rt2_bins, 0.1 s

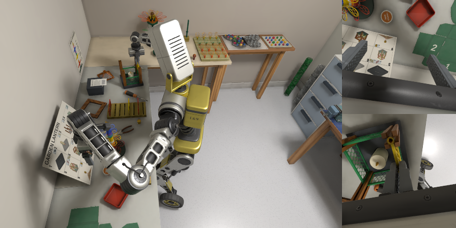R 434 -489 962, 0 0 -100, -86 -52 0, 4. L 335 396 1139, 0 0 -100, -33 94 0, 110. Base. Camera -47 785 1925, 9 -65 -76, -98 -20 5

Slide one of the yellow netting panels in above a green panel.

0 128 128 128 128 128 128 191 128 128 128 128 128 128 0 128 128 128
